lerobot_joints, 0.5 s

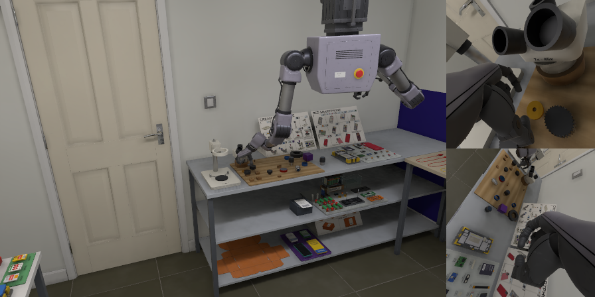R joints 11 44 126 66 -95 -60, 458 -353 1213, 34 -25 -91, 11 97 -23, 4, tips 15 33 108, 22 60 109, 5 44 74, -11 40 66, -27 38 59. L joints -3 8 65 -34 -50 84, 387 426 834, 0 0 -100, -45 -89 0, 28, tips 16 -17 109, 24 -77 110, 5 -44 74, -11 -40 66, -27 -38 60. Torso joints 762. Base. Camera -1557 682 1639, 94 -6 -33, -8 -100 -5
{"right_j1.pos": 10.8, "right_j2.pos": 44.4, "right_j3.pos": 125.6, "right_j4.pos": 65.9, "right_j5.pos": -94.8, "right_j6.pos": -60.3, "right_grip.pos": 4, "right_thumb_x.pos": 15.4, "right_thumb_y.pos": 32.9, "right_thumb_z.pos": 108.5, "right_index_x.pos": 22.1, "right_index_y.pos": 60.3, "right_index_z.pos": 109.2, "right_middle_x.pos": 5.0, "right_middle_y.pos": 43.7, "right_middle_z.pos": 74.0, "right_ring_x.pos": -11.3, "right_ring_y.pos": 39.8, "right_ring_z.pos": 65.7, "right_little_x.pos": -27.0, "right_little_y.pos": 37.5, "right_little_z.pos": 59.2, "left_j1.pos": -3.1, "left_j2.pos": 7.9, "left_j3.pos": 64.8, "left_j4.pos": -33.9, "left_j5.pos": -49.8, "left_j6.pos": 84.3, "left_grip.pos": 30, "left_thumb_x.pos": 15.6, "left_thumb_y.pos": -16.7, "left_thumb_z.pos": 108.6, "left_index_x.pos": 23.6, "left_index_y.pos": -76.5, "left_index_z.pos": 109.9, "left_middle_x.pos": 5.0, "left_middle_y.pos": -43.6, "left_middle_z.pos": 73.9, "left_ring_x.pos": -11.3, "left_ring_y.pos": -40.2, "left_ring_z.pos": 65.8, "left_little_x.pos": -27.0, "left_little_y.pos": -37.7, "left_little_z.pos": 59.7, "t1.pos": 761.7, "forward.pos": 0.0, "left.pos": 0.0, "turn_left.pos": 0.0}

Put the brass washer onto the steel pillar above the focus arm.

{"right_j1.pos": 10.8, "right_j2.pos": 44.3, "right_j3.pos": 125.6, "right_j4.pos": 65.9, "right_j5.pos": -94.9, "right_j6.pos": -60.3, "right_grip.pos": 4, "right_thumb_x.pos": 15.1, "right_thumb_y.pos": 32.3, "right_thumb_z.pos": 108.5, "right_index_x.pos": 22.3, "right_index_y.pos": 60.8, "right_index_z.pos": 109.1, "right_middle_x.pos": 5.0, "right_middle_y.pos": 43.8, "right_middle_z.pos": 73.7, "right_ring_x.pos": -11.5, "right_ring_y.pos": 40.0, "right_ring_z.pos": 65.2, "right_little_x.pos": -27.0, "right_little_y.pos": 37.7, "right_little_z.pos": 58.5, "left_j1.pos": 0.8, "left_j2.pos": 7.5, "left_j3.pos": 52.7, "left_j4.pos": -39.1, "left_j5.pos": -43.0, "left_j6.pos": 90.8, "left_grip.pos": 30, "left_thumb_x.pos": 15.7, "left_thumb_y.pos": -16.6, "left_thumb_z.pos": 108.5, "left_index_x.pos": 23.5, "left_index_y.pos": -76.7, "left_index_z.pos": 109.9, "left_middle_x.pos": 5.0, "left_middle_y.pos": -43.5, "left_middle_z.pos": 73.6, "left_ring_x.pos": -11.3, "left_ring_y.pos": -40.6, "left_ring_z.pos": 66.0, "left_little_x.pos": -26.9, "left_little_y.pos": -38.1, "left_little_z.pos": 59.5, "t1.pos": 761.7, "forward.pos": 0.1, "left.pos": 0.0, "turn_left.pos": 0.0}
